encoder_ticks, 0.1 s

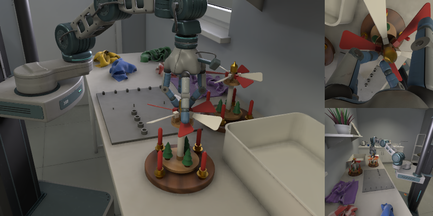R joints -51 79 51 41 12 87 129, 611 -134 217, 1 -2 -100, -98 -18 -1, 12, tips 0 -15 157, 109 0 150, 0 16 157, -97 0 156. Torso joints 581. Base. Camera 683 -854 563, -16 88 -45, 98 19 3
1471,2950,2626,2514,2184,3040,3519,12,0,-15,157,109,0,150,0,16,157,-97,0,156,581,0,0,2048

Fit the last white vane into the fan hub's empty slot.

1519,2888,2565,2569,2214,3045,3503,11,0,-15,157,113,0,148,0,15,157,-103,0,153,581,0,0,2048
